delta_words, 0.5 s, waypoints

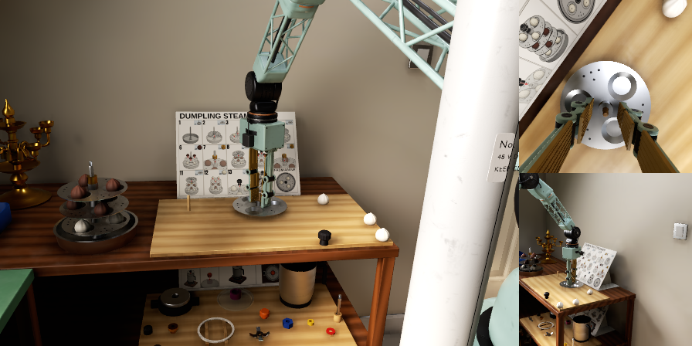R 16 494 1226, 0 100 0, 63 0 -78, 46. Camera 546, 1 32 95, 100 -3 0

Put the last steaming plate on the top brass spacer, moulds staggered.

R close 31
